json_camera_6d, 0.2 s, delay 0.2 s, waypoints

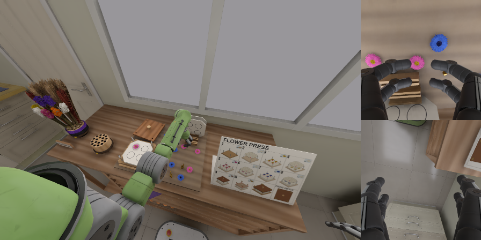R 586 450 406, 0 72 70, 3 -70 71, 126, tips 18 -74 147, 18 74 147, -18 74 147, -18 -74 147. L 13 162 838, 0 72 70, -93 -26 27, 30, tips 18 23 131, 18 -23 131, -18 -23 131, -18 23 131. Base. Camera 759, 0 -72 -70
{"right": {"position": [0.586, 0.450, 0.406], "rotation": [-0.999, -0.022, 0.025, 0.033, -0.698, 0.715], "gripper": 0.126, "thumb": [0.018, -0.074, 0.147], "index": [0.018, 0.074, 0.147], "middle": [-0.018, 0.074, 0.147], "ring": [-0.018, -0.074, 0.147]}, "left": {"position": [0.013, 0.162, 0.838], "rotation": [-0.370, 0.647, -0.667, -0.929, -0.256, 0.267], "gripper": 0.030, "thumb": [0.018, 0.023, 0.131], "index": [0.018, -0.023, 0.131], "middle": [-0.018, -0.023, 0.131], "ring": [-0.018, 0.023, 0.131]}, "base": [0.000, 0.000, 0.000]}

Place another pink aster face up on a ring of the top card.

{"right": {"position": [0.585, 0.450, 0.406], "rotation": [-0.999, -0.020, 0.025, 0.032, -0.698, 0.716], "gripper": 0.126, "thumb": [0.018, -0.074, 0.147], "index": [0.018, 0.074, 0.147], "middle": [-0.018, 0.074, 0.147], "ring": [-0.018, -0.074, 0.147]}, "left": {"position": [0.025, 0.171, 0.848], "rotation": [-0.372, 0.652, -0.660, -0.928, -0.255, 0.270], "gripper": 0.030, "thumb": [0.018, 0.023, 0.131], "index": [0.018, -0.023, 0.131], "middle": [-0.018, -0.023, 0.131], "ring": [-0.018, 0.023, 0.131]}, "base": [0.000, 0.000, 0.000]}
